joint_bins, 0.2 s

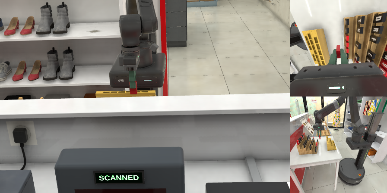R joints -12 39 82 0 59 -77, 577 44 173, 0 0 -100, 100 -1 0, 11. Torso joints 475. Base. Camera 2020 252 751, -91 -10 -40, -9 99 -5

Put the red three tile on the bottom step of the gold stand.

120 112 158 128 114 135 17 128 128 128 128
